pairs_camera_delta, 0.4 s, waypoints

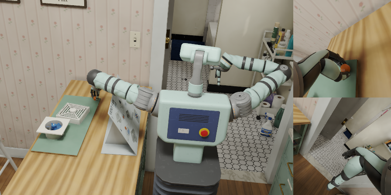R 423 -103 1995, -5 85 52, 7 -52 85, 81, tips 13 -10 103, 18 89 104, 3 90 105. L -337 3 2211, -5 85 52, 59 45 -67, 20, tips 13 -23 104, 20 -56 105, 6 -56 105. Base. Camera 1207, 5 -85 -52

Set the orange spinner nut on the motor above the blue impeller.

R: position x=+0 y=+0 z=+0 rotation rx=+0.0 ry=+0.0 rz=+0.1 thumb thumb_x=+0 thumb_y=+0 thumb_z=+0 | L: position x=-18 y=-15 z=-48 rotation rx=+0.3 ry=-5.6 rz=-3.5 grip=-15 thumb thumb_x=+1 thumb_y=-11 thumb_z=-3 index index_x=-1 index_y=+8 index_z=-2 middle middle_x=+0 middle_y=+6 middle_z=-2
